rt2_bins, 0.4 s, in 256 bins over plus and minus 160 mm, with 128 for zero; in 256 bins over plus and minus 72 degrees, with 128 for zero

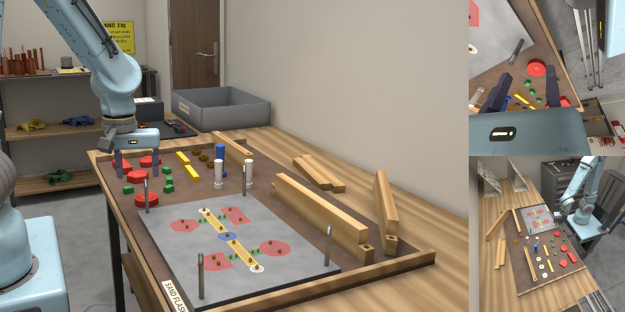R 323 68 108, 0 -1 -100, -97 26 0, 60. Base. Camera 162 -840 445, 39 86 -32, 91 -41 1

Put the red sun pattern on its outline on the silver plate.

0 143 159 99 128 127 136 43 128 128 128
